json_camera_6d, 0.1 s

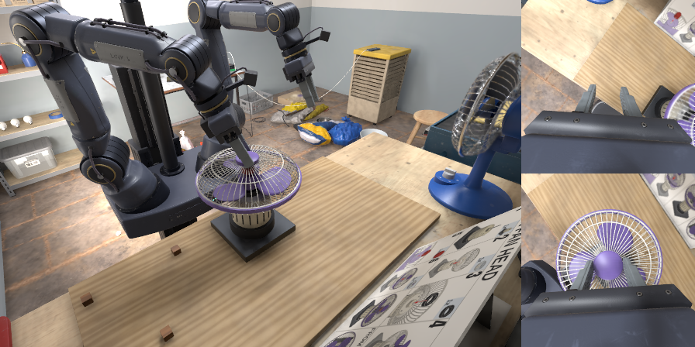R -32 -42 633, 44 71 55, 15 54 -83, 51. L 147 -209 819, 40 85 33, -36 48 -80, 42. Base. Camera 565, -4 -83 -56
{"right": {"position": [-0.032, -0.042, 0.633], "rotation": [0.885, -0.447, -0.127, 0.153, 0.539, -0.828], "gripper": 0.051}, "left": {"position": [0.147, -0.209, 0.819], "rotation": [0.839, -0.199, -0.506, -0.364, 0.484, -0.796], "gripper": 0.042}, "base": [0.000, 0.000, 0.000]}

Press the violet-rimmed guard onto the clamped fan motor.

{"right": {"position": [-0.032, -0.033, 0.641], "rotation": [0.894, -0.431, -0.117, 0.153, 0.542, -0.826], "gripper": 0.041}, "left": {"position": [0.147, -0.209, 0.819], "rotation": [0.840, -0.198, -0.505, -0.364, 0.484, -0.796], "gripper": 0.042}, "base": [0.000, 0.000, 0.000]}
